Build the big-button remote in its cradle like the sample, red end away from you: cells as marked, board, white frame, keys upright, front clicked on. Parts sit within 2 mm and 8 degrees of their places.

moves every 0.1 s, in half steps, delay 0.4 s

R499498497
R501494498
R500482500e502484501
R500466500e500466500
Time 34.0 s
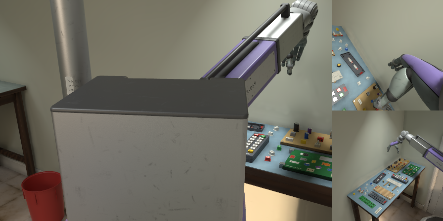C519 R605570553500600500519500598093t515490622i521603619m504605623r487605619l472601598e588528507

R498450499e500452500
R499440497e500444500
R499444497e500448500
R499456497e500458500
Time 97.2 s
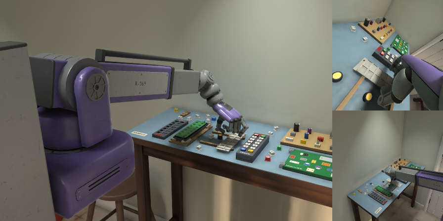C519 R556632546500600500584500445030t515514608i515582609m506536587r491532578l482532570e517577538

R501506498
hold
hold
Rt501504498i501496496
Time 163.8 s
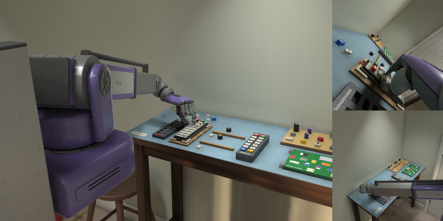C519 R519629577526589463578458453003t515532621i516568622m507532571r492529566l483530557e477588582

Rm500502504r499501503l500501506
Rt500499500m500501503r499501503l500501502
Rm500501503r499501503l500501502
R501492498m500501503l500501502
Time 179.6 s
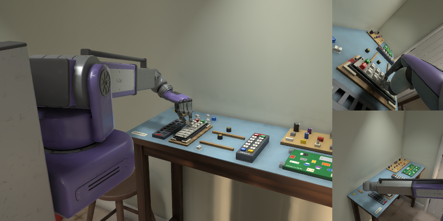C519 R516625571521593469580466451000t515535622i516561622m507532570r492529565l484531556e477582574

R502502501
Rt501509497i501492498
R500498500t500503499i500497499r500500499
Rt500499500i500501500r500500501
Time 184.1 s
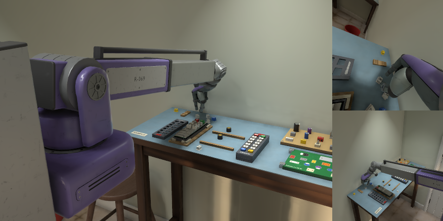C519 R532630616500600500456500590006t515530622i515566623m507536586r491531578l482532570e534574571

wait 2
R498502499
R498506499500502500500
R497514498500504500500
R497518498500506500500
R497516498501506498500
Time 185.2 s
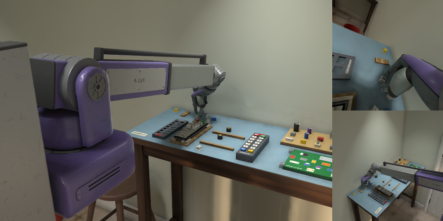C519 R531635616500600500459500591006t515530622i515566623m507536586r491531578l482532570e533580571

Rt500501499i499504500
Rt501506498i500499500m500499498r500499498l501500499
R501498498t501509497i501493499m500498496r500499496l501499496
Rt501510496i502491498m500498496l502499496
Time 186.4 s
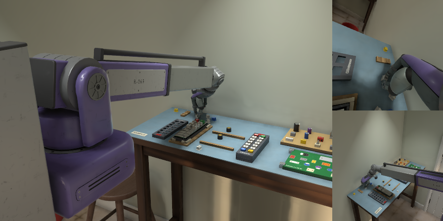C519 R531636616500600500460500592000t515536621i516562622m507533580r492530572l484531563e533581571

R481462391511466497500
R476480372513462498500m500500497r500500497
R474492364514458499500
R475498362515458502500
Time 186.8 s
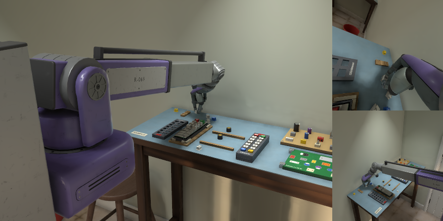C519 R530627611501600502455499589000t515537621i516563622m507532574r492528568l484531558e532572563

R475498366515460502500t502511496m500501499r500501497
R477500375512462503500
R483500399508470502500
R490500431505478503500
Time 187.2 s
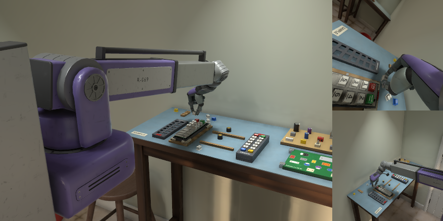C519 R525624587501599512434492574000t515537621i516563622m507532571r492528566l484531557e531571540

R494502464503488502500
R498508485
R500508496
R501504498
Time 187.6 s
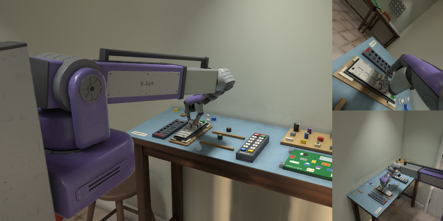C519 R521624567497598519420486558000t516537622i516563622m507533570r492529565l484531556e531573525

hold
hold
hold
hold
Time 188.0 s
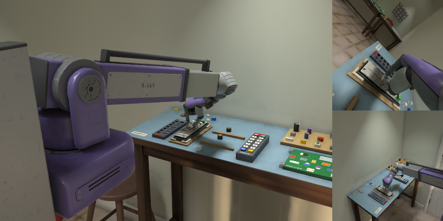C519 R520625562495598521417484553000t516537622i516563622m507533570r492529565l484531556e532574522

R499502497
R501506498
R501512498501502503500
R503516499501504505500
R502514497
hold
R500502496
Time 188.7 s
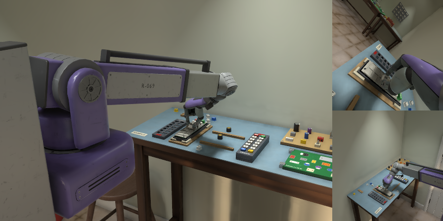C519 R520626562495598521417484553000t516537622i516563622m507533570r492529565l484531556e532575522

R501500494t502508497i501492498
Rt500503499i500497499r500500499
Rt500499500i500501500r500500501l501500500
Rr499500500l500500499
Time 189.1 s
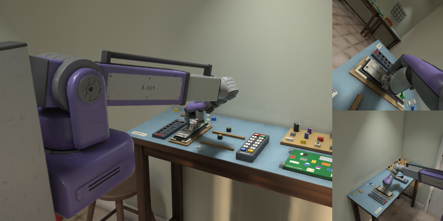C519 R521628562493597521418482555000t516537622i516563622m507533570r492529565l484531556e533578521

Rt500499500i500501500r500500499l499500500
Rt500499500r500500499l500500501
Rt500497500i500503500l500500501
hold
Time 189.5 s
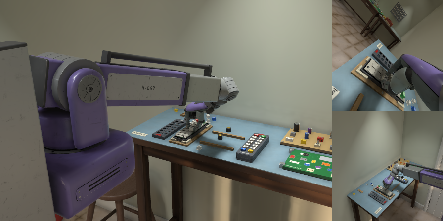C519 R521629561493597521418482555000t516535622i516564622m507533570r492529565l484531556e533578521

Rt500496500i500503500m500500503r500500503l500500502
Rt500494500i500503501m500500506r500500505l500500508
Ri499503501m500502511r499502509l500500507
Rt500496500m500502507l499501509
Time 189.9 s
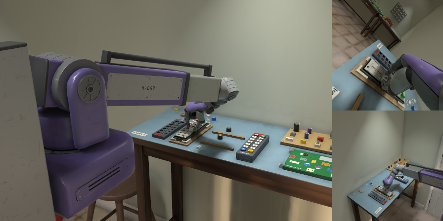C519 R521629561493597521418482555000t515534622i516565622m507533570r492529565l483531556e533578521

Ri499500500m500501504r499501504
Ri500499500m500501503r500501503l500501505
Rr500501503
Ri500499500m500501503l500501502
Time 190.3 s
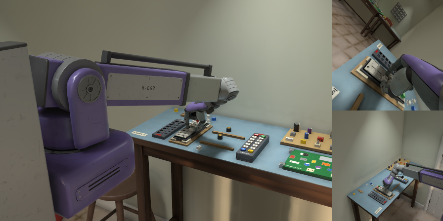C519 R521629561493597521418482555009t515527622i516570623m507534579r492529572l483530563e533578521

R499494497t500503500i500496499m499502505l500501503
R499486497t500504499i500493499m499501503l500501502
R502480504500504500500t500501500i500498500m500501503
R508474514498512499500i500503500m500500501
R520476537494526499500t500504499i500499500m500500499r500500499l501500500
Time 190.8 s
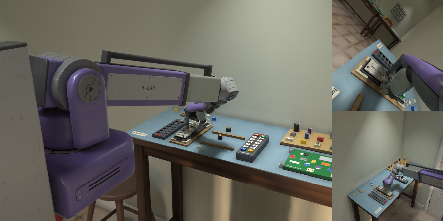C519 R521629561493597521418482555011t515526622i515569623m507535583r492531577l482531569e533578521

R532484563489542498500t500500501i500499500m500500501r499500500l500500501
R546494588487558499500t500501500i500497500m500500501r500500499
R556498605484570500500t500499501i500501500m500500501r500499500
R559498612483576501500i500501500r500500499
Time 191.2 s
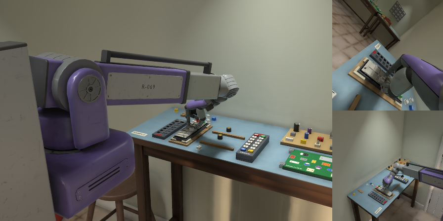C519 R522625563494598521421483559008t515528622i515567623m506536587r491531578l482532570e532574522

R560498610483576501500r500500499
R554500597486566504500r500500499
R543502577489552503500
R528514551495536501500
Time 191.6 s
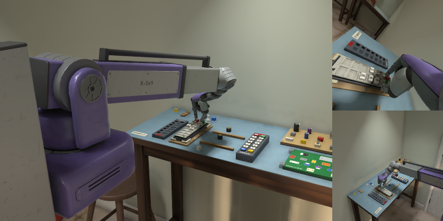C519 R531624581500599511451491586006t515530622i515565623m506536587r491531578l482532570e533571536

R514530524498520499500
R505536508
R500528500
R499516497
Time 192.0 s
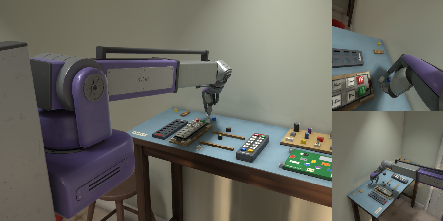C519 R541625598500600500489500599006t515529622i515566623m506536587r491531578l482532570e533571551

R499506497500500500500
hold
hold
R499498497
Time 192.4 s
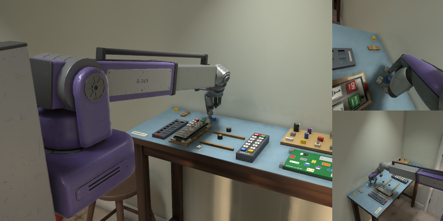C519 R542631600500600500495500600006t515529622i515566623m506536587r491531578l482532570e533576552

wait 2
R499500497
R498504499
R497512501
R496518500
R496518500
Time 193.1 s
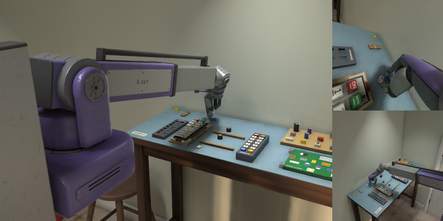C519 R542632600500600500495500600006t515529622i515566623m506536587r491531578l482532570e533576552

R497512498t500502500i500502500
Rt500506500i500498500
R499502497i500499500
Rt500505500
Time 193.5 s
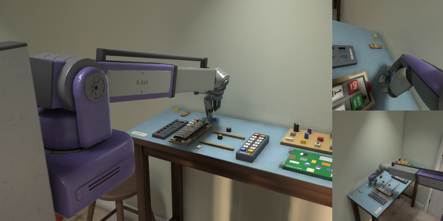C519 R541635600500600500495500600006t515529622i515566623m506536587r491531578l482532570e532579553

Rt499504500i500497500
R501498498t500504500i501496500
Rt500503500i500499500
Rt500505498i500496500m500500499l501500500
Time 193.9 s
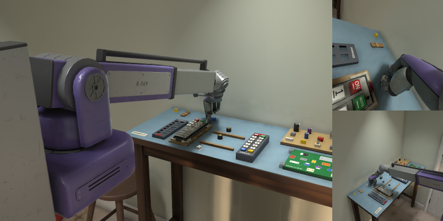C519 R541636601500600500495500600001t515534622i515565623m506536587r491531578l482532570e532580553

Rt501509496i501492499m500499496r500499496l501500497
Rt501512494i502487497m500498496l502499496
R498494499t501512495m500498496r500499496
R499486497t501512495i502487497m500498496r500499496l502500496
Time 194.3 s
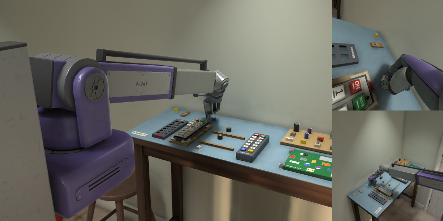C519 R541636601500600500495500600000t515536623i516564623m506536587r491531578l482532570e532580553

R498468496501504498500i502488497m500498496r500499496l502500496
R494448490503514499500m500499496r500499496l501499496
R484440479505532499500t501512496m501499496r500499496l501499496
R475448467508554495500m501499496r500499496l500500496
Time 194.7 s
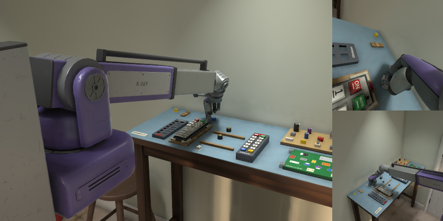C519 R541636601500600500495500600000t515537622i516563622m506534583r491531575l483531567e532580553

R465468456510572492500m500499496r500499496
R459484452511582490500m500499496r500499496l500500498
R457494451510586487500m500499496r500500496l500501498
R457498451508588486500
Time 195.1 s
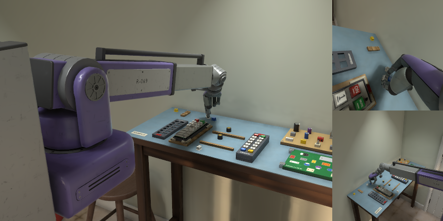C519 R539627598501600502509498600000t515537622i516563622m507533578r492529570l483530561e524572547

R458498454505588484500m500500497r500500497
R459498455503590483500
R461498456501590482500
R462498454500590481500
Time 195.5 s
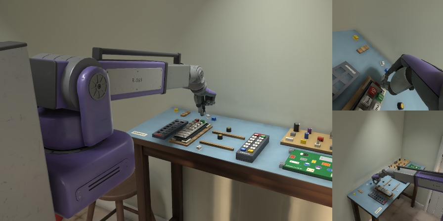C519 R533624590508600505554491584000t515537622i516563622m507532573r492528567l483530558e506571541

R461498456494590483500
R461498456493590484500
R463498457489588487500
R464500458488584488500
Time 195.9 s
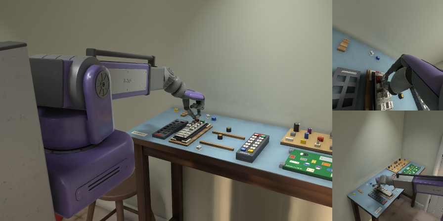C519 R525624581520598500590482539000t515537622i516563622m507532571r492528565l483531557e484574544

R469500466489572491500
R478500475491552495500
R488500486494530499500t502512495m500501499r500501498
R495504492
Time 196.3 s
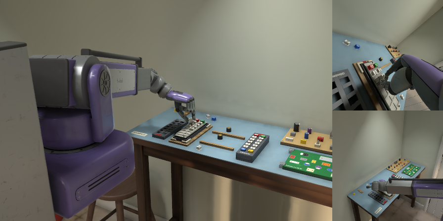C519 R518624572525595484594472483000t515537622i516563622m507532571r492528565l483531557e473577558

R499506497
R501504498499502502500
hold
hold
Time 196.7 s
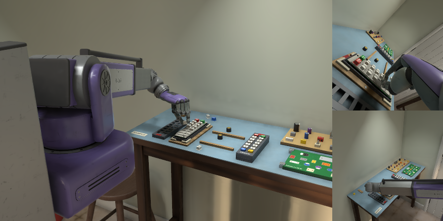C519 R513624567521593471581466451000t515537622i516563622m507532570r492528564l483531556e473580568

hold
hold
R501500498
R501506498499500497500
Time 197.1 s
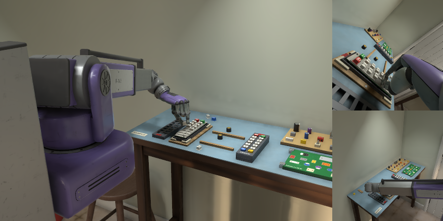C519 R513625567520593469580466450000t516537622i516563622m507533570r492529564l483531556e474581569

R501512498500502496500
R501516498500502496500
R501514498500502496500
R500508500
R501502503t502512496
Rt502509497i501491498
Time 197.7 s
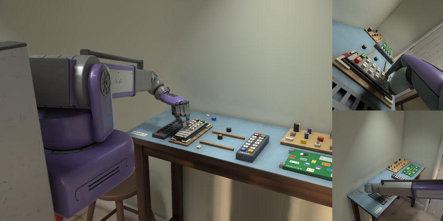C519 R513627567521593469579465449000t516537622i516563622m507533570r492529564l483531556e473583570

R502498501t500503499i500497499r500500499
Rt499500500i500501500r500500501
Rt499499500r499500500
Rt500499500r500500499
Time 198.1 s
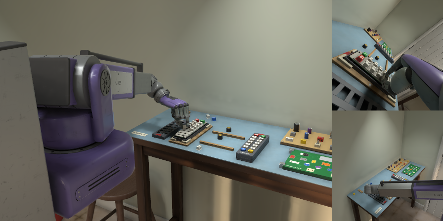C519 R513628567523592469578463449000t516537622i516563622m507533570r492529564l483531556e473585570

Ri500501500r500500499
Rt500497499i500503500m500500501r501500500
Rt500496499i500504500r500500501
Rt500496500m500500503r500500503l500500502
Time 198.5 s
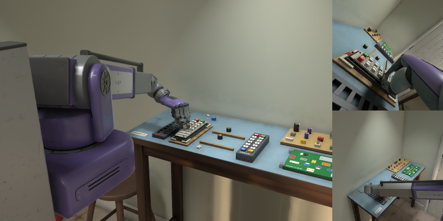C519 R513628568523592469578463449000t515536622i516565622m507533570r492529564l483531557e473585571

Rt500495500m500500506r499501507l500500504
Rt500496501i499501501m500500509r499501505l500500509
Ri499500500m499502510r499502508l499501507
Ri499499500r500501503l500500505
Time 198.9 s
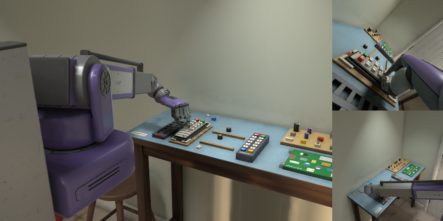C519 R513628568523592469578463449003t515532621i516568622m507533571r493529565l483531557e473585571

Rt500499500m499503506r500501503
Ri500499500m500501503r500501503l500501502
Rm500501503l500501502
R501494498t500502500i500499500m500501502r500500503l500501505
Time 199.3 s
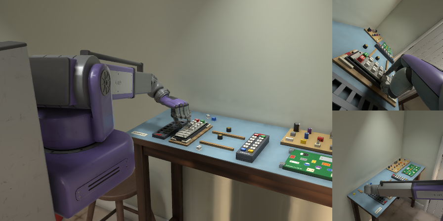C519 R513628568523592469578463449008t515528622i515569623m507533581r492530574l482532565e473585571

R501484498r500500501l500500504
R503478502500494500500t501507498i501495499m500500499r500499499l500500501
R508474507501484503500t500501500i500499500m500500501r499500500l500500501
R515480518501466505500t500501500
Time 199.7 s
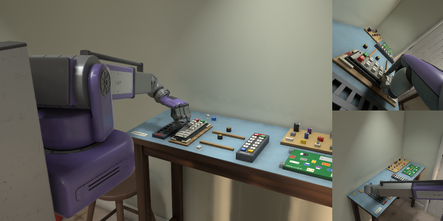C519 R513628568523592469578464449009t515527622i515568623m506536586r492531577l482532568e473585571

R525488533504446509500t500504499i500497500m500500499r500500498l501500499
R532496544503428511500t500499500i500501500m500501500r501500500l500500501
R538496550502418513500i500501500
R538496553501412514500i500501500
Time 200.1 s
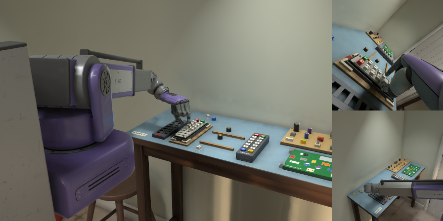C519 R515624570524593472584465458005t515531622i515566623m506536587r491531578l482532570e473581569

R539496556501412514500r499500500
R541498557499412513500
R541498557497412512500
R541498557496412511500
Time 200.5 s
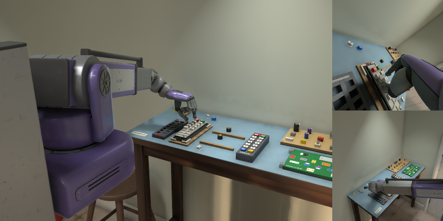C519 R521624579527595483596472498005t515531621i515566623m506537586r492531578l482532570e474578561

R541498557493412512500
R543498558490410508500
R543496558491410507500
R544494559490412506500
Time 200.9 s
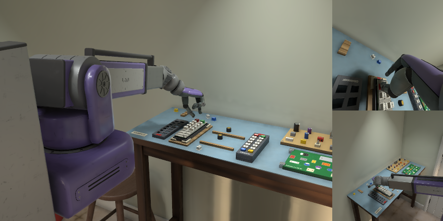C519 R529624592523597496579484559006t515530621i515565622m506537586r491531578l481532571e489574551

R543494560491412504500
R537496555491420504500
R531498546492432502500
R521510531495450501500
